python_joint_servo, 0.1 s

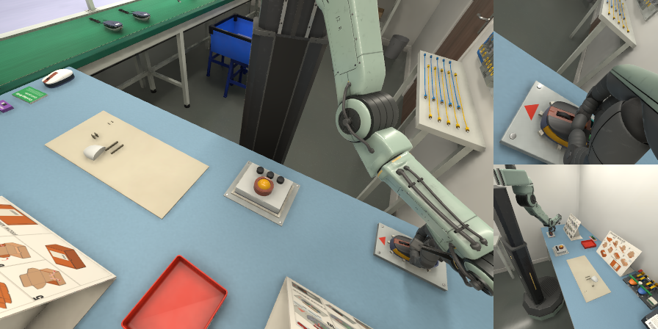R joints -28 37 51 34 -104 -116, 516 350 51, 2 4 -100, -84 54 0, 0, tips 22 48 128, 26 64 130, 8 53 81, -14 50 72. Torso joints 710. Base. Camera 746 -151 621, -64 6 -76, -4 99 11
arm.servo_j([-0.489, 0.654, 0.896, 0.600, -1.819, -2.023])
arm.gripper.move(0.000)
arm.move_thumb(0.022, 0.048, 0.128)
arm.move_index(0.026, 0.064, 0.130)
arm.move_middle(0.008, 0.053, 0.081)
arm.move_ring(-0.014, 0.050, 0.072)
torso.move(0.710)
base.move(0.000, 0.000, 0.000)

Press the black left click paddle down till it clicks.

arm.servo_j([-0.485, 0.640, 0.908, 0.600, -1.816, -2.022])
arm.move_thumb(0.022, 0.049, 0.128)
arm.move_index(0.026, 0.063, 0.130)
arm.move_middle(0.008, 0.053, 0.082)
